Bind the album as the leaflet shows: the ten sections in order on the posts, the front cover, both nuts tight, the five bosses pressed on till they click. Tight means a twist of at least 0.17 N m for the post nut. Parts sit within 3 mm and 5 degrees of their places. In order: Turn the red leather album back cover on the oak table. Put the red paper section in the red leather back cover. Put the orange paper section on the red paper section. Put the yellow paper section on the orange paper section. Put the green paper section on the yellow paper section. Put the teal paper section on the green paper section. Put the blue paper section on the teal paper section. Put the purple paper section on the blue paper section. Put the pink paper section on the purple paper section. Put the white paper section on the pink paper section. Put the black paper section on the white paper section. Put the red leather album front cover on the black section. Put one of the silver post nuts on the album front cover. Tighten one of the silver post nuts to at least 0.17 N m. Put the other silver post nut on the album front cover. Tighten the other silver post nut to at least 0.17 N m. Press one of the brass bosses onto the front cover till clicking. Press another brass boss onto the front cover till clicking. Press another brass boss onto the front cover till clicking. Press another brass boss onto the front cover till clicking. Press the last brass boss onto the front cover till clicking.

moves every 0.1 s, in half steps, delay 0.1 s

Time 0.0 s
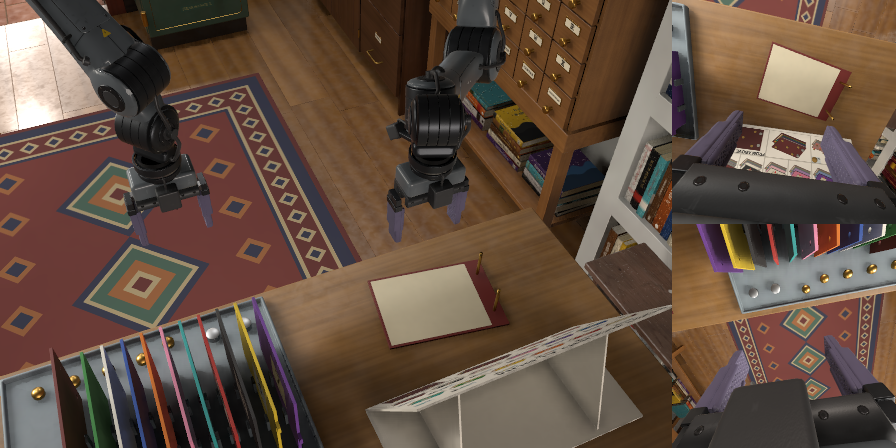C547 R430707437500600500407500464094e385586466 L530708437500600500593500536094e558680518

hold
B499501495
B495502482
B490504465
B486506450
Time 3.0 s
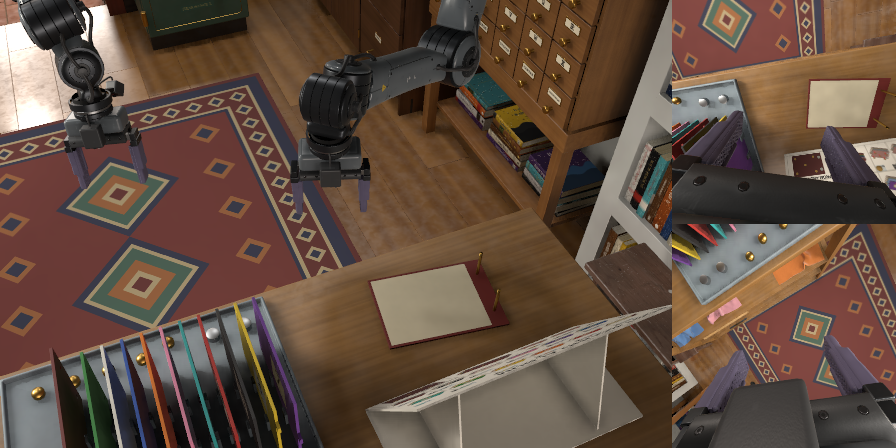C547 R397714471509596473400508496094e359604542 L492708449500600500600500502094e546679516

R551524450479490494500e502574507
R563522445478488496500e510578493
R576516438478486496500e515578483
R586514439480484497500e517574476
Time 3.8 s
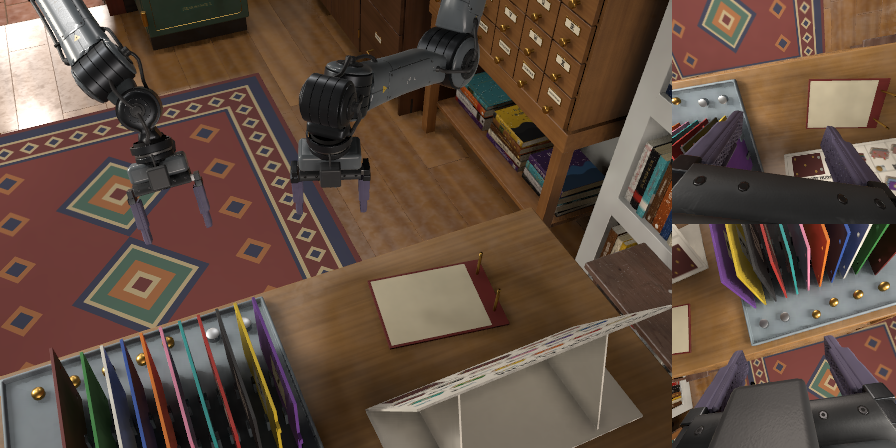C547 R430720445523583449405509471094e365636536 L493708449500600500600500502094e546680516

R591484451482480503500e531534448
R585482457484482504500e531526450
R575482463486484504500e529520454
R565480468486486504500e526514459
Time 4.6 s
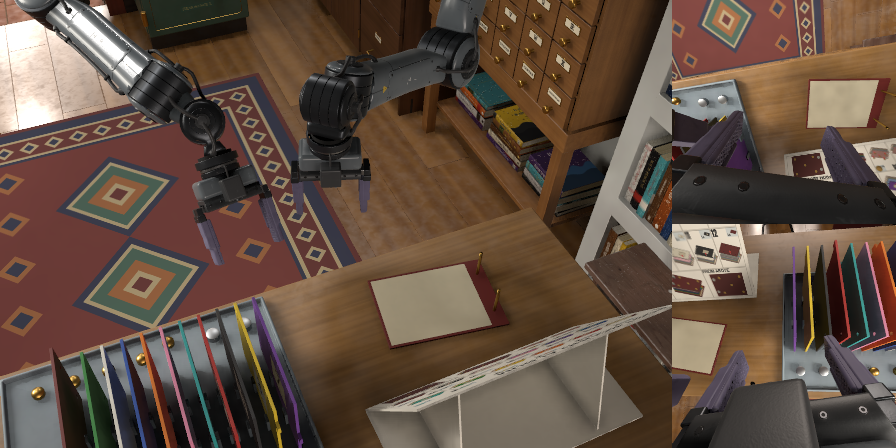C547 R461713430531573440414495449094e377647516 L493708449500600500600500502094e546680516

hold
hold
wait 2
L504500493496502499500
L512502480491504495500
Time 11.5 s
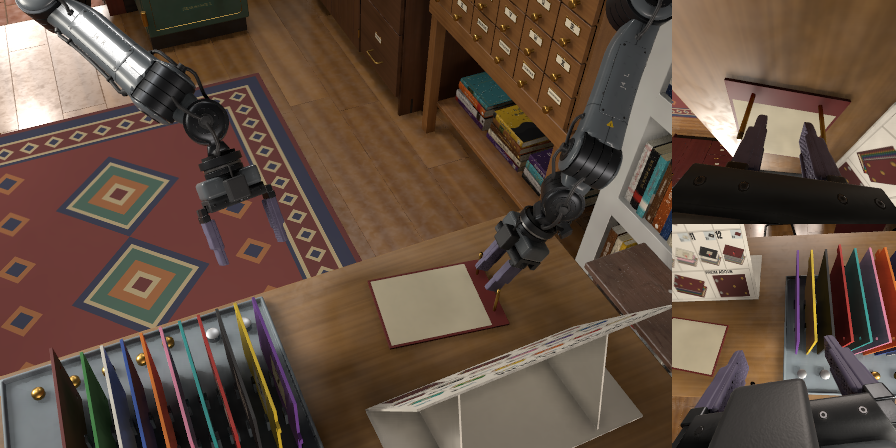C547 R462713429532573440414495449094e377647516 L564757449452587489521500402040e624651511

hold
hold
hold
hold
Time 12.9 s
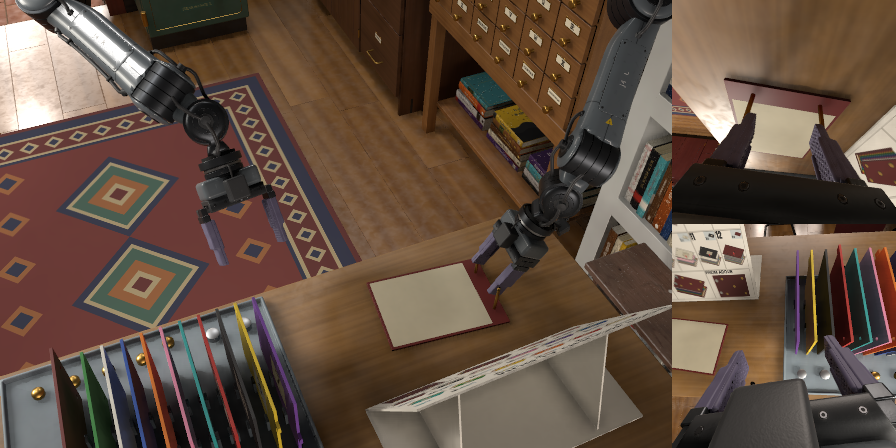C547 R461713429532573440414495449094e377647516 L563757451452587487526500403065e625652512

L489498524499466502500
L489498526499462502500
L484500527499462502500
L483498524499464502500
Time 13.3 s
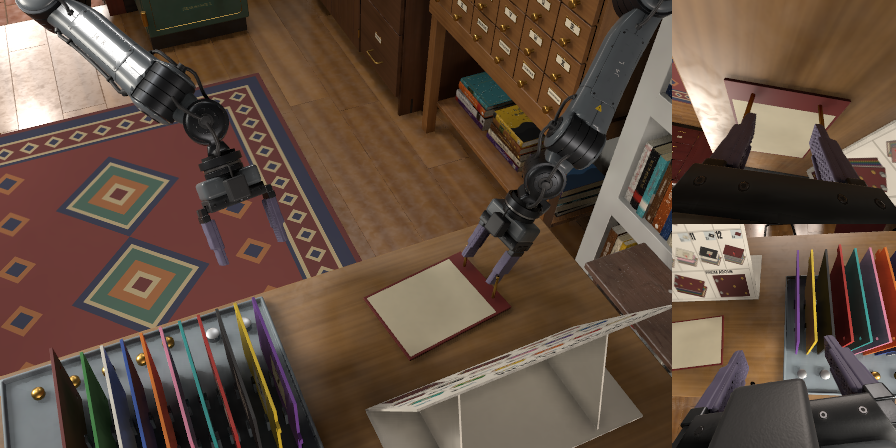C547 R462713429532573440414495449094e377647515 L561757456458587474551500414065e629652520

L481498524499464502500
L479498521499464502500
L478500521499464502500
L476500518499464502500
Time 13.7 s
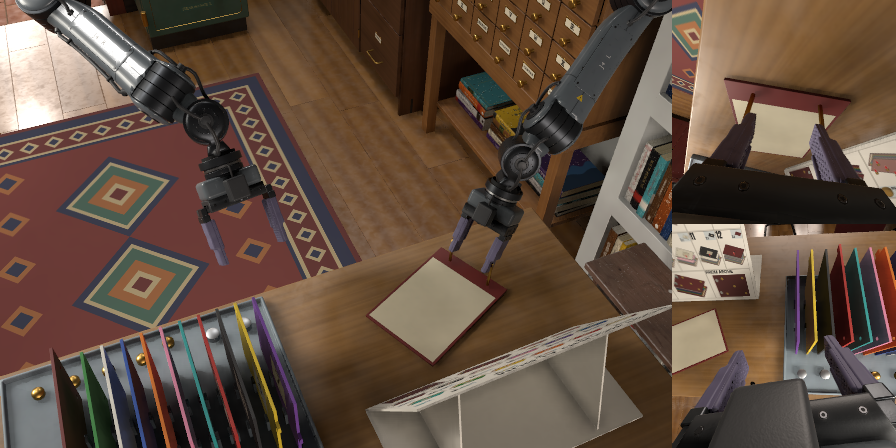C547 R462713429532573440414495449094e377647515 L556757462468587462576500435065e630656528

L476498518499464502500
L475498516499466502500
L471500515499466502500e482524505
L470500512500464500500
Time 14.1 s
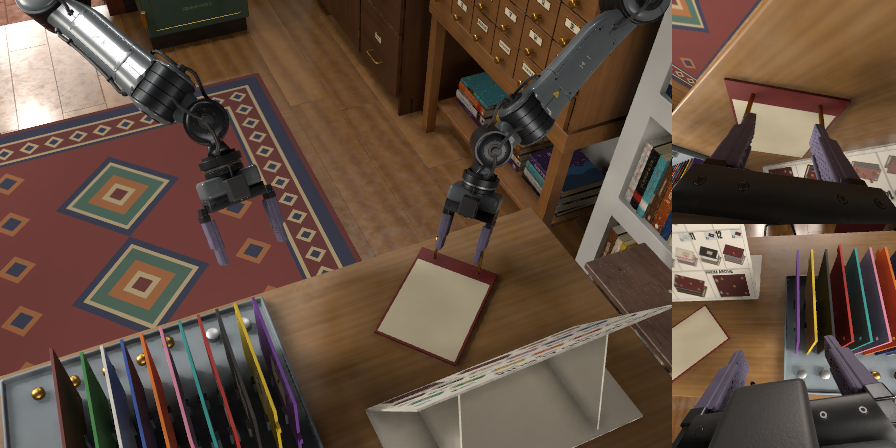C547 R462713429532573440414495449094e377647516 L551757465480587455591500459065e627662530

L470498510500464500500
L473500507499464502500
L472500505499464502500
L470500504500464500500
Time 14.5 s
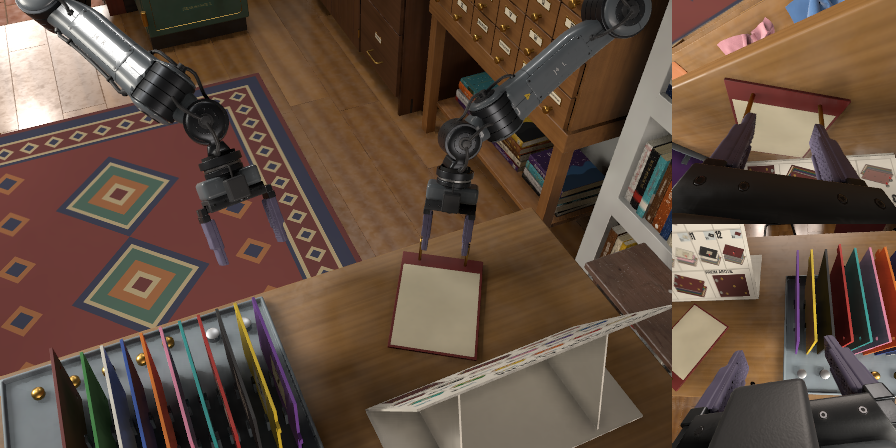C547 R462713429532573440414495449094e377647515 L545757467492587451599500483065e622667531

L468500502500464500500
L469500500500464500500
L469500498500464500500
L470500496500464500500
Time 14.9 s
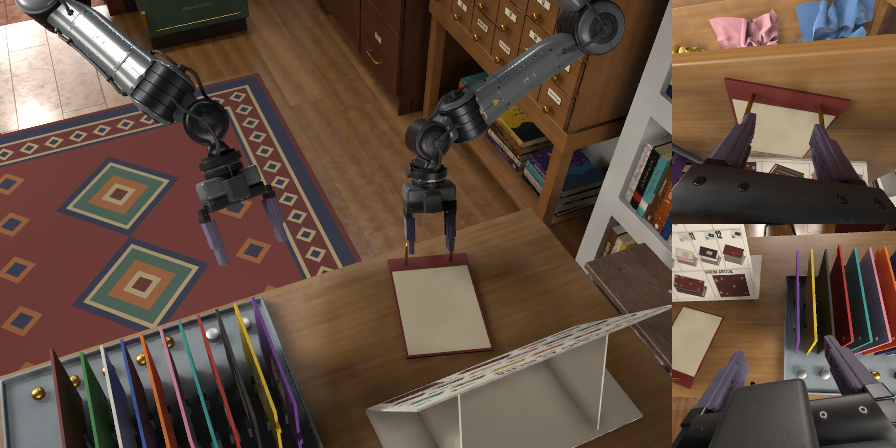C547 R462713429532573440414494449094e377647515 L538757467508587451599500515065e610677530

L471498494500464500500
L471500492500464500500
L472500488500464500500
L475500487500464500500
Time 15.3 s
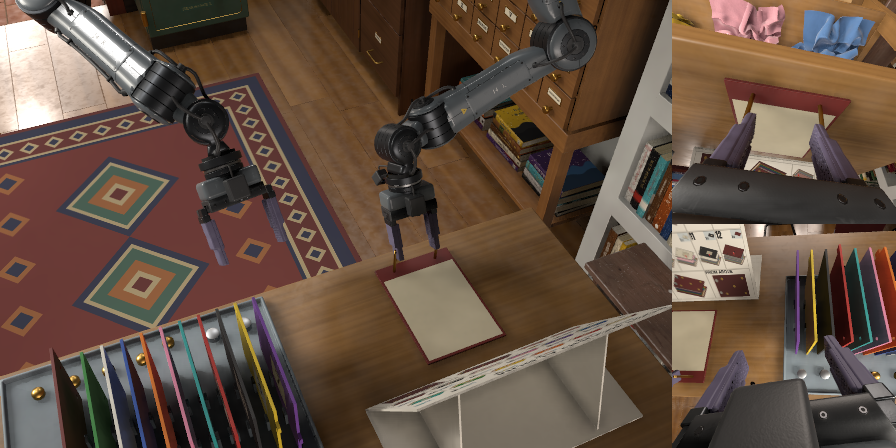C547 R461713429532573440414494449094e377647516 L532757465521587455590500543065e597681526

L477500487500468500500
L482500491500478500500
L489498495500486500500
hold
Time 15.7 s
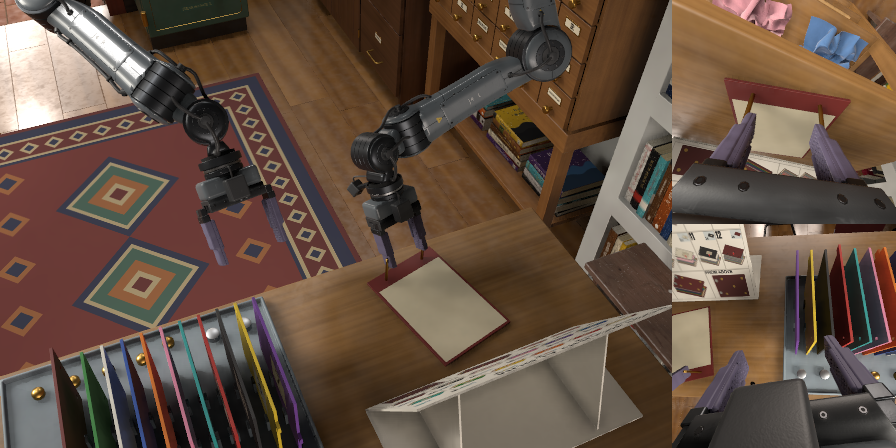C547 R461713429532573440414494449094e377647516 L528757463530587460581500559065e588684523

hold
hold
L500500500498500499490
L500500500498500499490
L501498498500500500490
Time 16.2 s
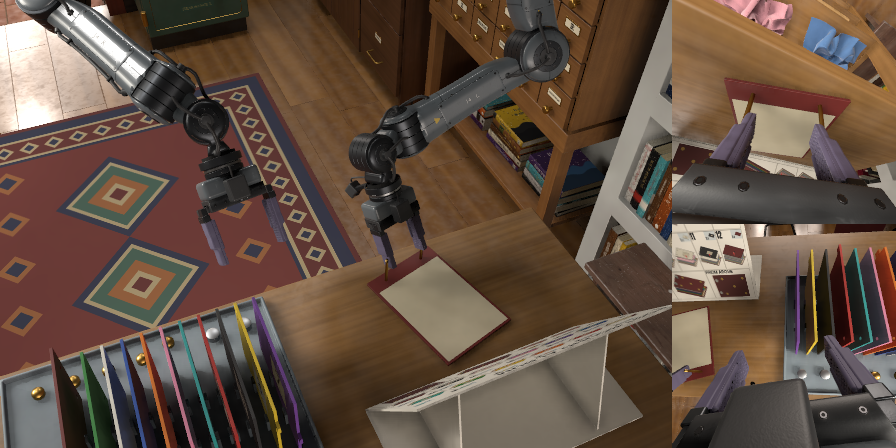C547 R462713429532573440414495449094e377647516 L528757463530587460580500559065e588684523

hold
L500500500500500500482
hold
hold
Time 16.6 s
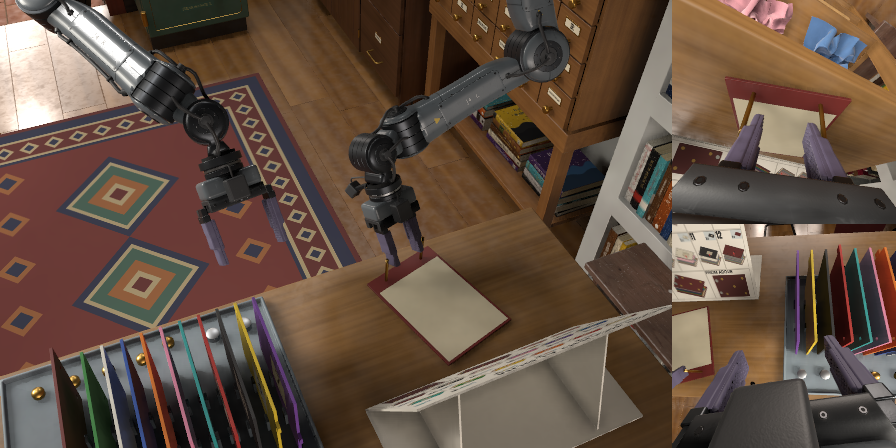C547 R462713429532573440414495449094e377647515 L528757463530587460580500560041e588684523

hold
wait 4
L500496500
L500488500
L501474498
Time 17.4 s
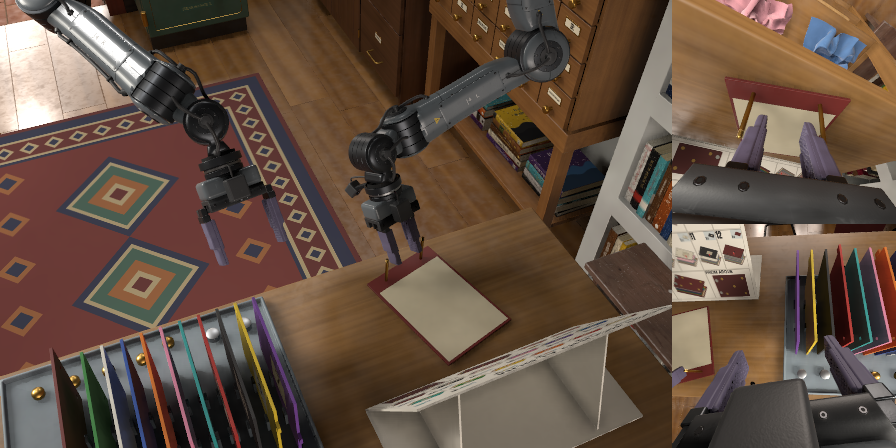C547 R461713429532573440414495449094e377647515 L528757463530587460580500560041e588684523

L501460498
L498444499
L497428503
L496414507
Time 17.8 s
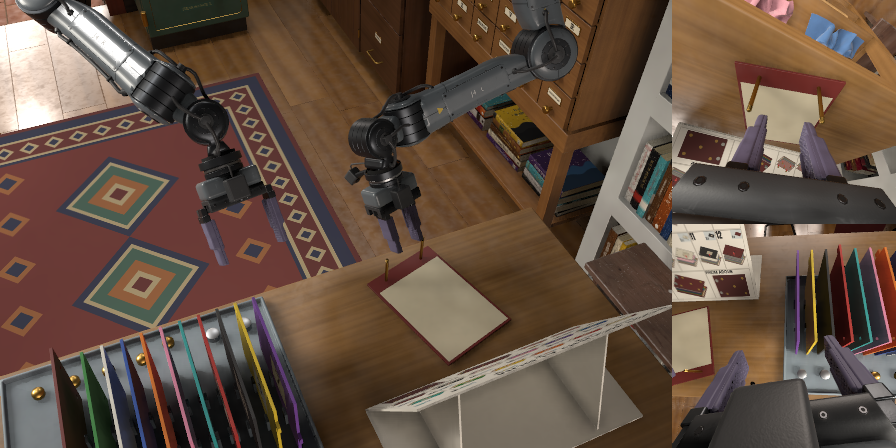C547 R461713429532573440414495449094e377647516 L527744463530587460580500559041e592681520

L496408507
L496416507
L495436505500500500500
L497460503
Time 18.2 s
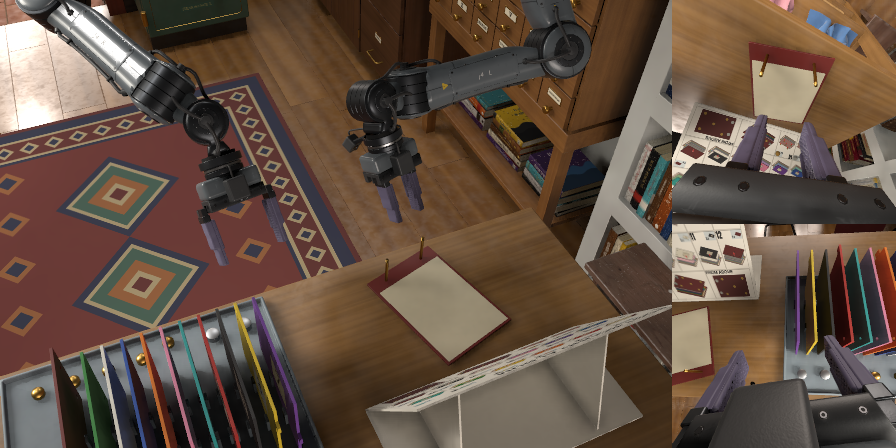C547 R462713429532573440414495449094e377647516 L526726465529587460581500559041e595678516

L499484502
hold
hold
L501500496498502499500
L500496485497508497500
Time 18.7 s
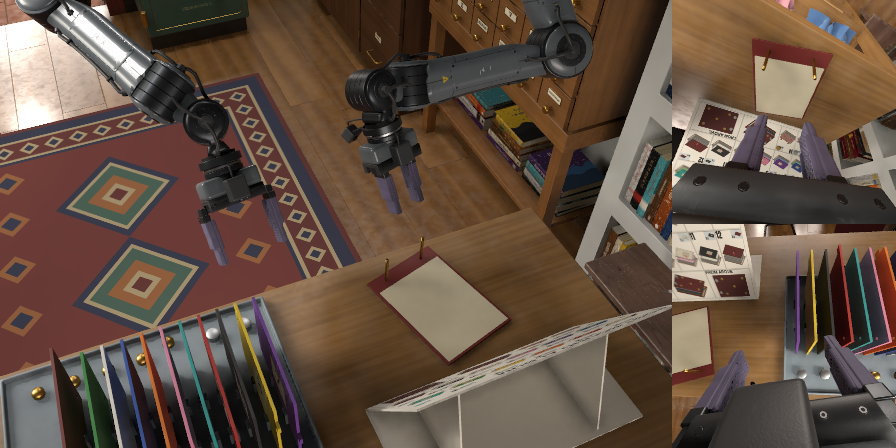C547 R461713429532573440414495449094e377647516 L526724465529587460581500559041e595677515

L499490460495520495500e503496497
L498484433490534491500e506494493
L498476410488548484500e513486485
L495464391486562477500
